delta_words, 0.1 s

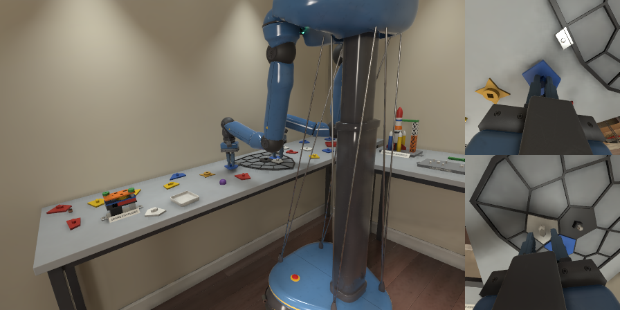R 237 399 1388, 0 100 0, -85 0 53, 34. L -38 406 1310, 0 100 0, 98 0 -19, 12. Base. Camera 445, -2 26 96, 100 8 0

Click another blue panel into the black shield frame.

R right 20 up 18 away 20 tipaway 0 L right 20 up 20 away 22 cw 7 close 12 B500500500
